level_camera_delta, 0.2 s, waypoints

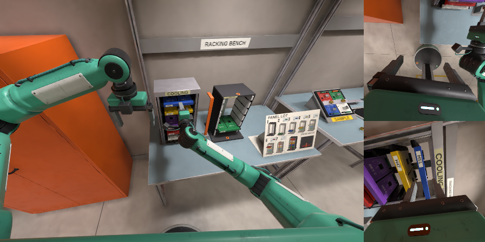R -7 398 532, -17 0 99, 0 -100 0, 42. L -171 318 332, 0 100 0, 100 0 3, 110. Base. Camera 1529, 0 68 73, 100 0 0

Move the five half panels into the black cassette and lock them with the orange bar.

R493500528500500500500 L500500500 B500500500
